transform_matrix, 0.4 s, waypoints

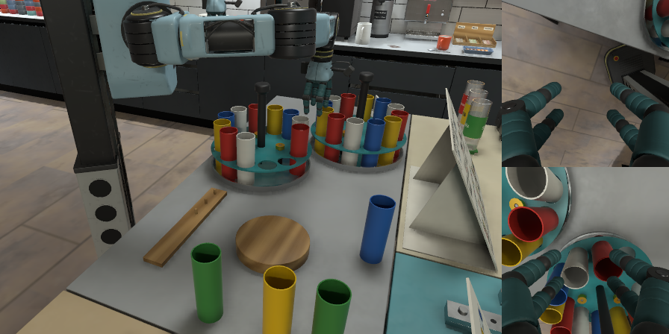R 511 -89 210, 0 1 -100, -62 -78 -1, 54, tips 19 -35 131, 19 35 131, -19 35 131, -19 -35 131. L 311 369 331, 0 0 -100, -36 -93 0, 55, tips 19 36 131, 19 -35 131, -19 -35 131, -19 35 131. Base. Camera 65 -1029 593, 22 84 -50, 97 -26 0
right matrix: 0.785 -0.620 0.002 0.511 -0.620 -0.785 0.008 -0.089 -0.003 -0.007 -1.000 0.210; gripper: 0.054; thumb: 0.019 -0.035 0.131; index: 0.019 0.035 0.131; middle: -0.019 0.035 0.131; ring: -0.019 -0.035 0.131
left matrix: 0.935 -0.355 0.003 0.311 -0.355 -0.935 -0.004 0.369 0.004 0.002 -1.000 0.331; gripper: 0.055; thumb: 0.019 0.036 0.131; index: 0.019 -0.035 0.131; middle: -0.019 -0.035 0.131; ring: -0.019 0.035 0.131
base: 0.000 0.000 0.000

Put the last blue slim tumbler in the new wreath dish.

right matrix: 0.805 -0.593 0.006 0.535 -0.594 -0.805 0.004 -0.273 0.003 -0.007 -1.000 0.203; ring: -0.019 -0.036 0.131
left matrix: 0.935 -0.355 0.003 0.311 -0.355 -0.935 -0.002 0.368 0.004 0.001 -1.000 0.331; ring: -0.019 0.035 0.132
